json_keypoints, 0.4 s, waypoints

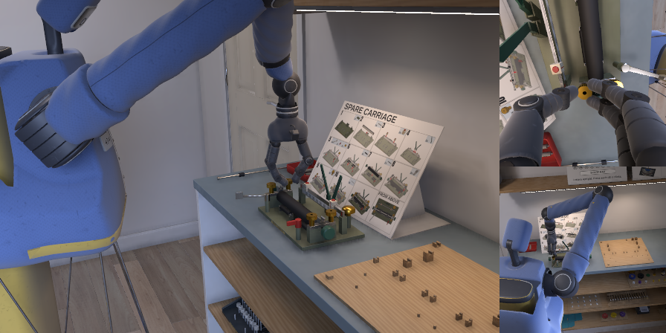R 638 -7 94, 0 1 -100, -100 1 0, 13, tips 0 -19 176, 15 17 177, -15 17 178. Base. Camera 323 -1454 597, 13 94 -30, 99 -15 -5
{"arm": {"points": [637.2, -8.0, 213.8, 654.2, -7.0, 93.9, 621.1, -6.5, 93.7], "thumb": [0.0, -18.6, 175.9], "index": [15.2, 16.7, 177.5], "middle": [-15.2, 17.2, 177.9]}, "base": [0.0, 0.0, 0.000]}

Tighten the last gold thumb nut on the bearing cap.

{"arm": {"points": [636.2, -10.1, 214.0, 643.2, -16.6, 94.0, 629.6, -1.9, 94.1], "thumb": [0.0, -9.3, 172.1], "index": [15.2, 10.8, 175.4], "middle": [-15.2, 9.2, 174.9]}}
